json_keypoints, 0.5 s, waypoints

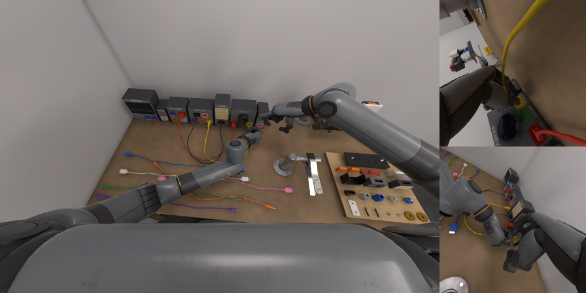R 497 -221 980, 1 7 -100, 58 81 6, 19, tips 17 21 108, 26 71 109, 6 43 74, -13 40 67. L 575 -147 859, 94 7 -33, -1 99 16, 0, tips 19 -40 124, 24 -56 123, 6 -51 120, -12 -33 68. Base. Head 0 58. Camera 119 0 1439, 53 0 -85, 0 -100 0
{"right": {"points": [495.9, -229.0, 1099.7, 485.6, -236.9, 978.8, 508.3, -205.1, 981.1], "thumb": [17.5, 21.4, 108.0], "index": [26.1, 70.8, 109.1], "middle": [5.6, 43.4, 74.4], "ring": [-13.1, 40.1, 66.7]}, "left": {"points": [462.5, -155.4, 899.6, 575.2, -137.5, 861.1, 575.4, -157.2, 857.8], "thumb": [19.5, -39.8, 124.2], "index": [24.4, -56.5, 123.0], "middle": [5.6, -50.6, 119.7], "ring": [-12.4, -33.2, 67.9]}, "base": [0.0, 0.0, 0.000], "head": [-0.001, 1.014]}

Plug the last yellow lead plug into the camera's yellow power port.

{"right": {"points": [495.4, -229.7, 1098.9, 484.7, -237.3, 977.9, 508.0, -205.4, 980.4], "thumb": [18.1, 20.6, 108.0], "index": [26.4, 70.8, 109.1], "middle": [5.6, 43.6, 74.2], "ring": [-13.1, 40.1, 66.8]}, "left": {"points": [468.7, -155.8, 899.8, 582.1, -138.5, 863.3, 582.3, -158.6, 860.0], "thumb": [21.2, -55.1, 118.8], "index": [23.5, -42.4, 116.7], "middle": [5.6, -53.0, 121.4], "ring": [-12.6, -33.4, 67.1]}, "base": [0.0, 0.0, -0.001]}
